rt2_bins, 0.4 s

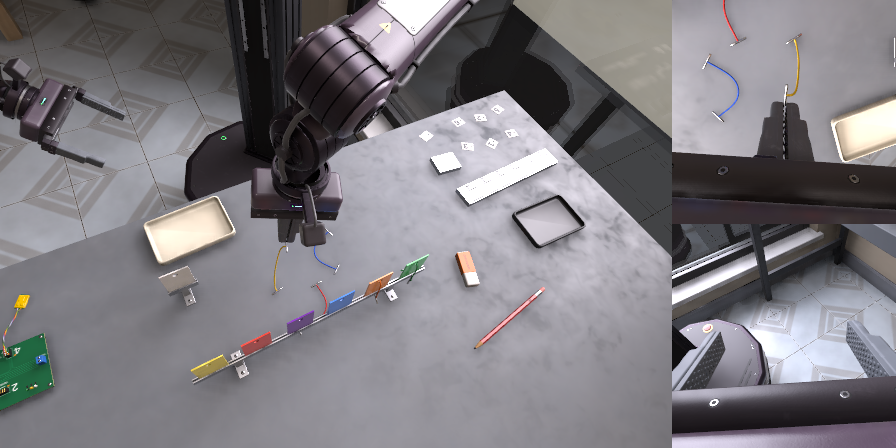R 410 -52 807, -30 80 -52, 93 36 1, 110. L 493 365 891, 8 -10 -99, 47 -87 13, 1. Camera 749 499 1410, -50 -12 -86, -38 92 9

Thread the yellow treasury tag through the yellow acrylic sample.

0 128 128 128 128 128 128 0 180 117 150 92 104 163 248
